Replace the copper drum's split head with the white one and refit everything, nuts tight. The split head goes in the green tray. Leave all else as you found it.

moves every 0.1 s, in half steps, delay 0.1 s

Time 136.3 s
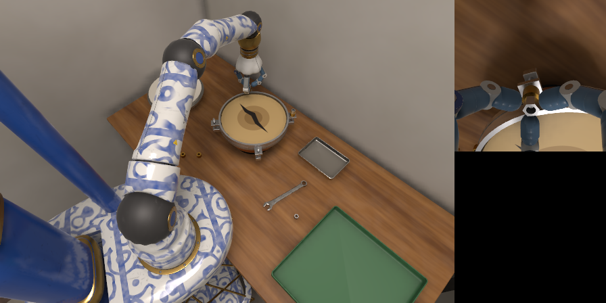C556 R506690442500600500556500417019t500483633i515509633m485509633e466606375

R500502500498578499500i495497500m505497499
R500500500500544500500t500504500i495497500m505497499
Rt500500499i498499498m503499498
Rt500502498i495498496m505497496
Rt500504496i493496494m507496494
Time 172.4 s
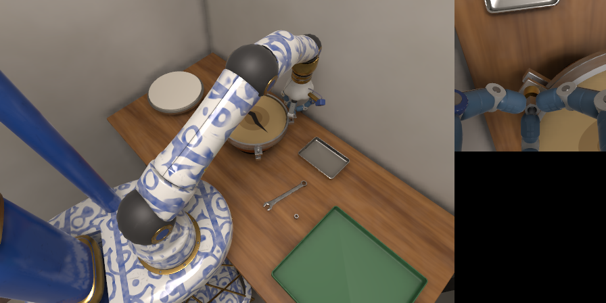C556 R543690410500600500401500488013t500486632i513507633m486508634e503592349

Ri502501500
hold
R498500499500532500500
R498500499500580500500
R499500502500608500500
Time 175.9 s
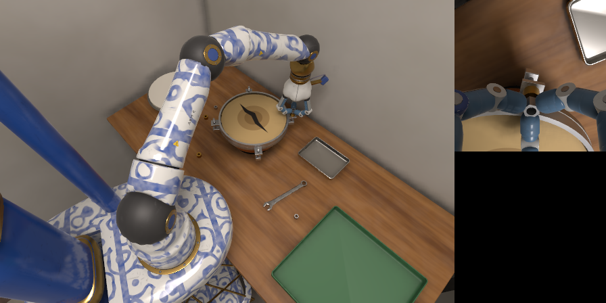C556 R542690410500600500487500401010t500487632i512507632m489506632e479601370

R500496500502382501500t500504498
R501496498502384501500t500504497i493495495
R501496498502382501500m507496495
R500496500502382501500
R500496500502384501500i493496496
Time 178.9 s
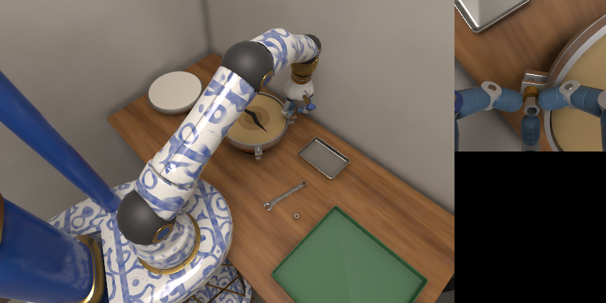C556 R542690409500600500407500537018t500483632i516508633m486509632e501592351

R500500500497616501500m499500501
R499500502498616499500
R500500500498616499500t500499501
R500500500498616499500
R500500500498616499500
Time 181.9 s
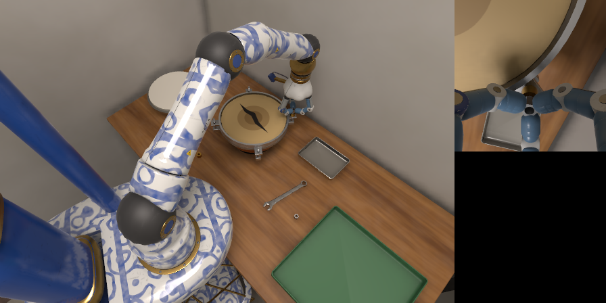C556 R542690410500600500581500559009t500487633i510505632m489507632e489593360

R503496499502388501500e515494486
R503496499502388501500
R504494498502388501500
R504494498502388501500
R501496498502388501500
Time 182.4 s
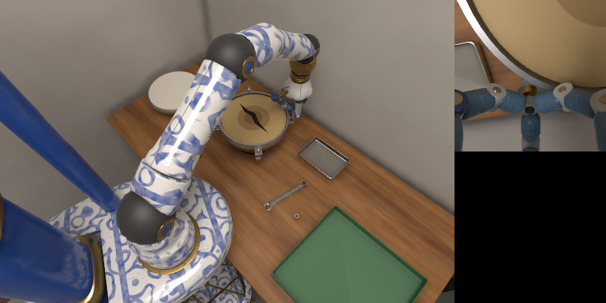C556 R542690410500600500475500597009t500487633i511506633m490507632e496592355

R501494498502388501500
R504494498502404501500
R503494499502432501500
R503494499500462500500
R501498498500486500500
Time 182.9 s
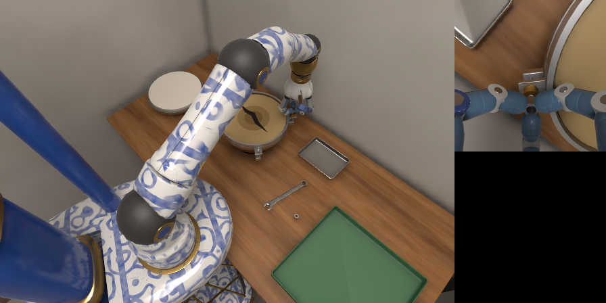C556 R542689410500600500412500548009t500488632i511506633m489507633e500592351

Rt500503498i494496496m504496497
Rt500502498i495497496m503496497
hold
hold
Ri495498497m504498498
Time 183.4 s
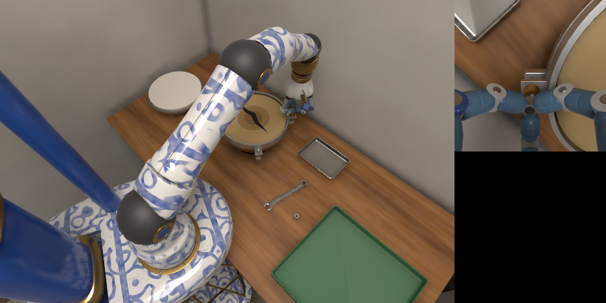C556 R543689410500600500410500543009t500487632i511506632m489506632e500592351

R498500499
hold
hold
hold
R500492500
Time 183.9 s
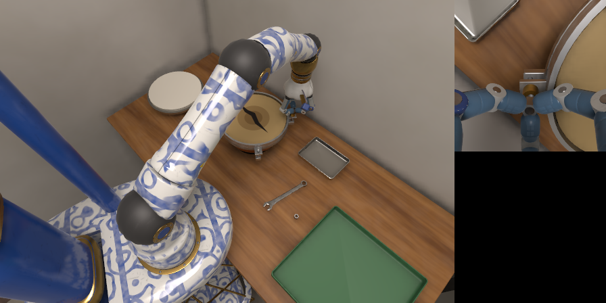C556 R542689409500600500410500543009t500487632i511506632m489506632e500591351

R500482500
R500460500
R496442500
R467440504
R436450510
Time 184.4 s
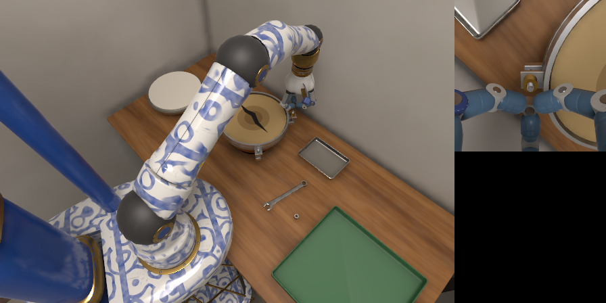C556 R542681409500600500410500543009t500487632i511506632m489507632e499588349

R410468514
R396486515t500504498i494497496m505496496e442462503
R393498515t500503499i495497497m504497497
R391504514t500504498i494497496m505496496
R391512514t500503498m504497497
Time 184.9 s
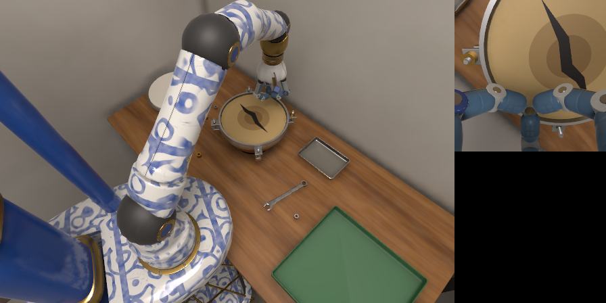C556 R518674413500600501410500543009t500487632i511506632m489506632e485576349

R391516514
R395522516i495498497m503497498
R394528514t500503499
R397534513
R400540512500500500500
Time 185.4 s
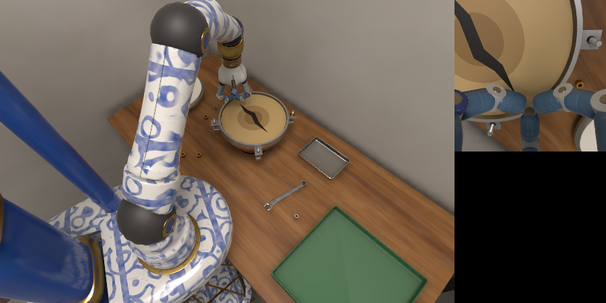C556 R489680417500600500410500543009t500487632i510506632m489506632e473573352

R404548513
R411556512500500500500
R417570511
R425578509t500504497i494497496m505497496
R440586506t500505497i494496496m506497496e465550542
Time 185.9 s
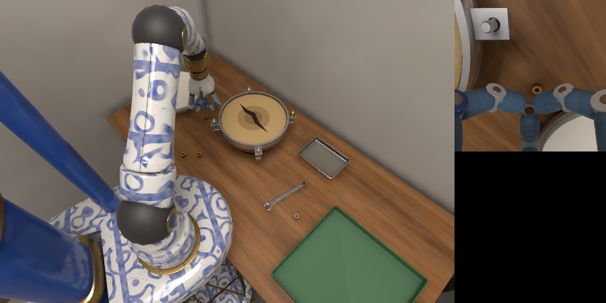C556 R461697422500600500410500543009t500487633i510506632m489506632e460582363

R455594506i493496495e469558544
R472590504
R487576499m506496496
R497556498
R500536500t500503498i495497496m504497497
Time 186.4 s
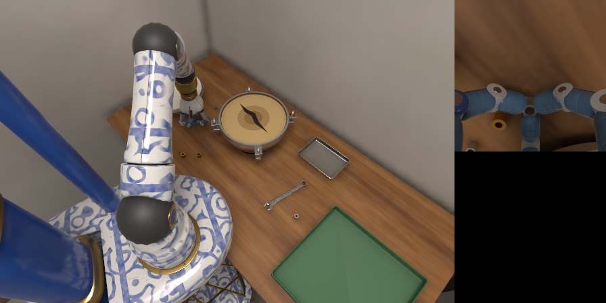C556 R452718423500600500410500543008t500488632i511505632m489507632e456594372

R500518500t500501499i498499499m501499499
Rt500499500i501500500m499500500
Rt500499500i501501500m499501500
Rt500498500i502501500m498501500
Rt500498500i502501500m498501500
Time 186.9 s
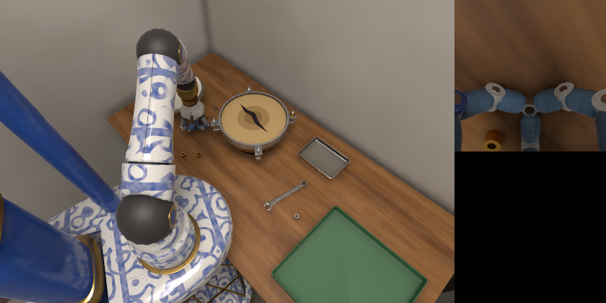C556 R452723423500600500410500543011t500486632i512506632m488507632e456598373

Rt500496500i503502500m497502500
Ri503502500
Ri503502500m498501500
Rt500499500
Rt500499500m499500500
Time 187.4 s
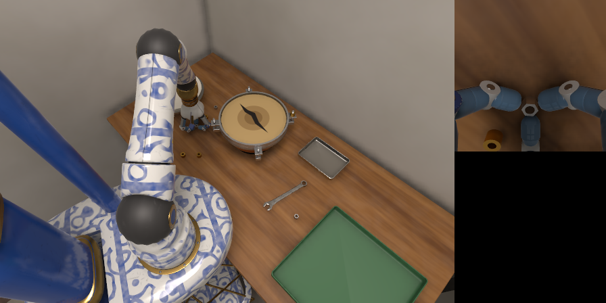C556 R452723423500600500410500543020t500482632i516509632m484509632e456598373

hold
hold
R502470501500514500500t500499500i501501500m499501500
R504438500500532500500
R514416497498558499500
R523406497498582499500
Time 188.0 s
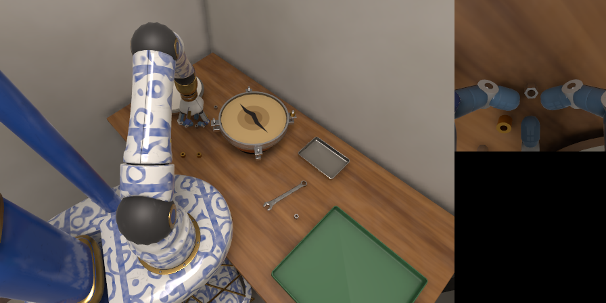C556 R454711423500600501424500564023t500480632i517510632m483510632e454589369

R537406496498592499500
R552410494498596499500
R566420491497596501500
R576430489497594501500e501470475
R583440489498594499500
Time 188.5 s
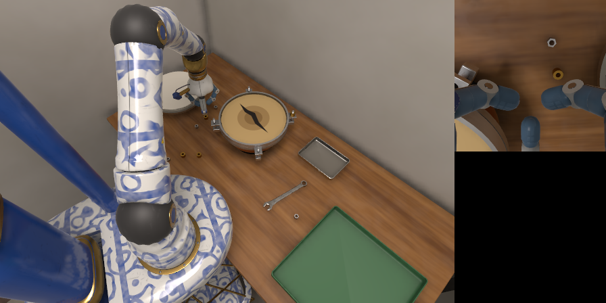C556 R466690421500600500494500600023t500480632i517510632m483510632e453578361

R588446489498596499500
R595454489498594499500
R598462488498594499500
R599470487498594499500
R600474488499594497500
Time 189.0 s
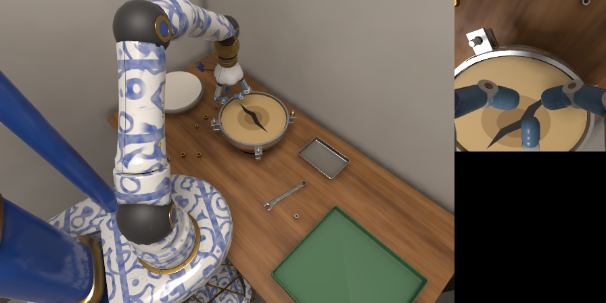C556 R494676417499600500581501559023t500480632i517510632m483510632e458575357

R601480486499594497500
R601484486498594499500
R601490486498594499500e529532522
R604494485499596497500
R601500486499594497500
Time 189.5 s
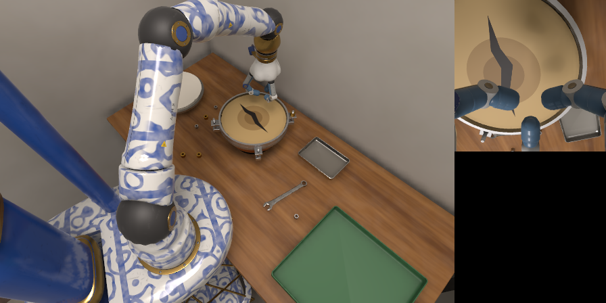C556 R522672413499600500596500472023t500480632i517510632m483510632e467582362

R600508485499592497500
R587528487501584498500
R567546489501570498500
R536552494501540498500
R513550498
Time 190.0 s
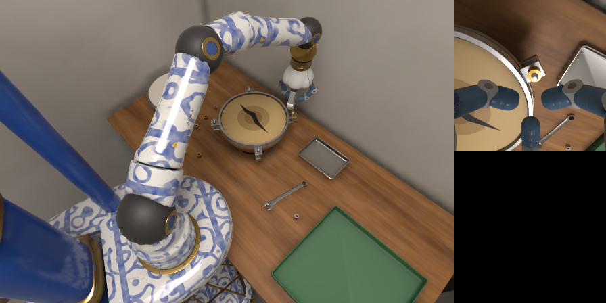C556 R542679409500600499558500418023t500480632i517510632m483510632e478593366

R500530500
hold
R498500499500500500500
hold
R500502500
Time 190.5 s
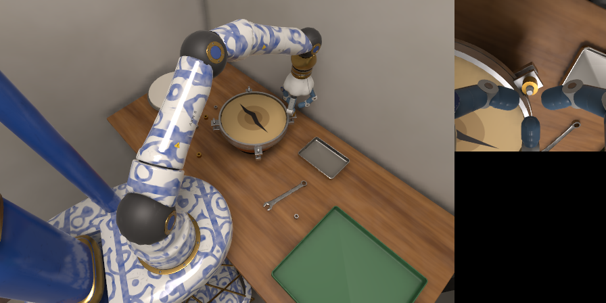C556 R543685409500600500556500417023t500480632i517510632m483510632e480596367

R500518500
R500534500t500503500i498499500m502498500
R500536500t500505500i496498500m504497500
R498528499i496498500
R498516499t500504500i496498500m504498500
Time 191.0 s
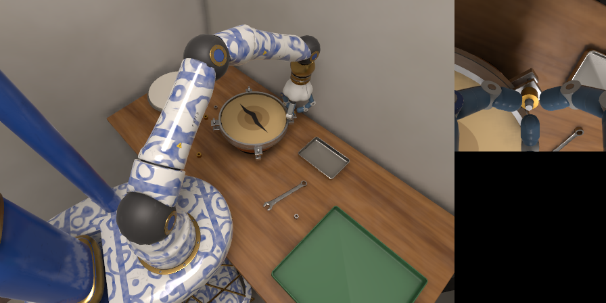C556 R543691410500600500556500417017t500484632i515509633m485508633e481599368

Rt500504500i496498500m504498500
Rt500499500i499500500m501500500
Rt500501499i497498498m503498498
R500500500t500503497i494496495m507496495
R500492500t500506496i491495493m509495493
R500482500t500503498i495497497m505497496
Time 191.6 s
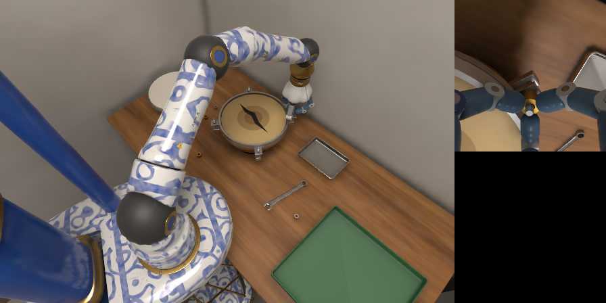C556 R543692410500600500556500417012t500486632i512507632m488507632e481600368

R500472500
R500464500t500504498i494497497m506496496e492488498
R500452500t500505497i493497496m506496495
R500436500
R497416501500496500500t500506496i493496494m508495494
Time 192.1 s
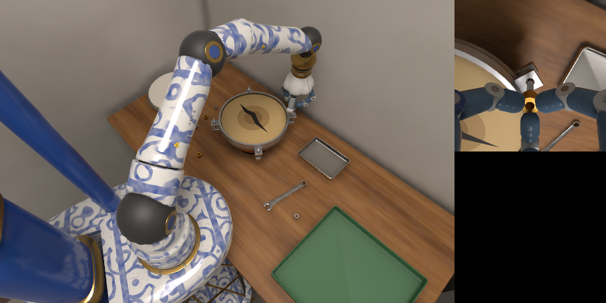C556 R543680410500600500556500417012t500486632i512507632m488507632e479594366

R487408499500492500500
R451428496498484499500
R413454494498474499500
R391478496499468502500
R387492493499466502500e425452477
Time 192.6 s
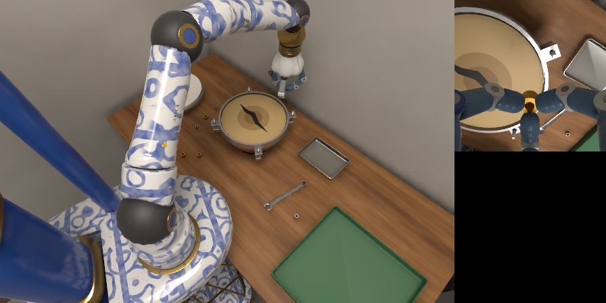C556 R526664409500600501571500429012t500486632i512507632m488507632e466579360

R390504493497468501500
R390510493497468501500
R390518493499468502500
R390524493499468502500
R393532492499466502500
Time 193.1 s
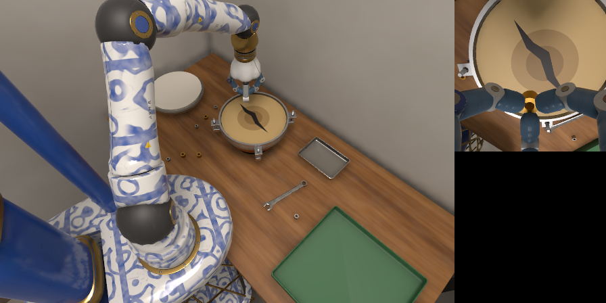C556 R496668407500600500589500454012t500486632i512507632m488507632e449570352

R395538493499468502500
R402544493500470500500
R406554493500468500500
R411564493499468502500
R418572493499468502500i493495496e469522517
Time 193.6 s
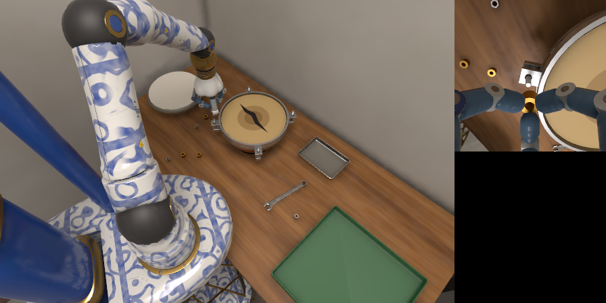C556 R471680406501600500598499480012t500486632i512507632m488507632e441568350

R430582493501468503500e473530526
R440588495501468503500e485536533
R452598495501468503500
R465600496502470501500m506494495
R479594497502474501500
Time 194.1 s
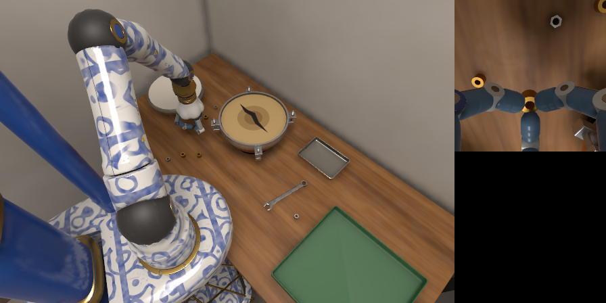C556 R455705405500600499599500511012t500486632i513506633m489507632e435578358

R489580498502480501500
R498556499502488501500
R500538500t500505497i494497496m505496496
R500518500t500502499i498499499m502499499
Rt500499500i501500500m499500500
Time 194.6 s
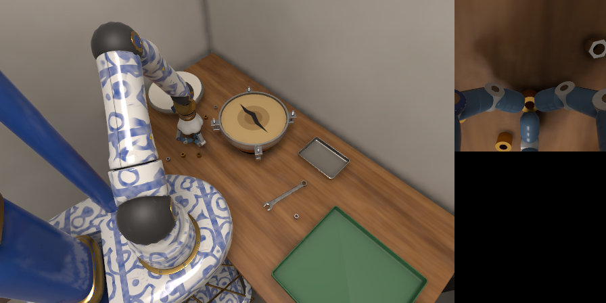C556 R452721405501600500597500524012t500486632i513506632m488506632e437590368

Rt500498500i502501500m499501500
Rt500497500m498501500
Rt500497500i503502500m497502500
Rt500496500i504503500m496503500
hold
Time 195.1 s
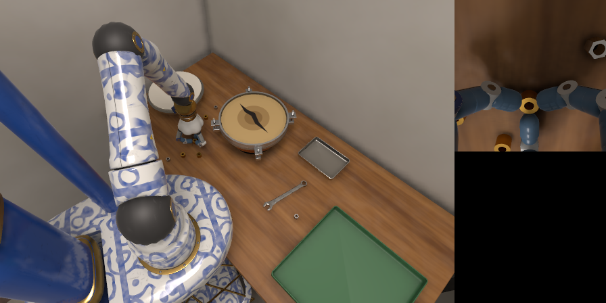C556 R452722405500600500597500524019t500482632i516508632m485508632e438590368

hold
Rm498501501
hold
Ri500501500
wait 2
R500468500
R500436500
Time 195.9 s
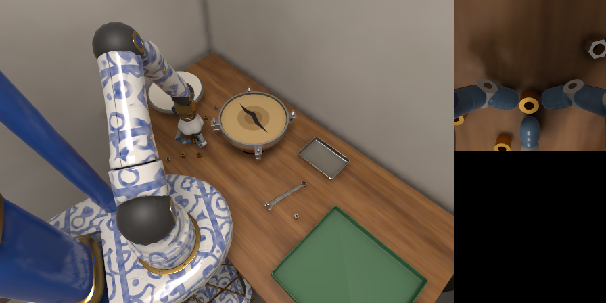C556 R452721405500600500597500524025t500480632i518510632m482510633e438590368

R503412499500498500500
R506400501500490500500t500503500i498499500m503499500
R520400502501462498500t500505500i496498500m505498500
R537404504500434496500
R561418506500422496500t500504500i496498500m504498499
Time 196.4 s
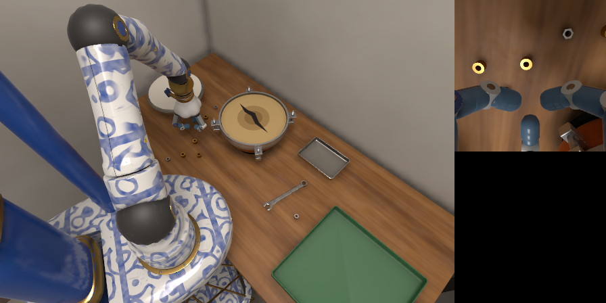C556 R455696405501600501590499543018t500483632i515509632m485509633e438574356

R581434509502420497500t500501500i498499499
R594448507504418498500i499499500m501499500e560476478
R599458506504418498500t500500499i498499499m502499499
R601466507504420498500t500503498i495497497m505497497
R603472508504420500500t500501500i499499499m501499499
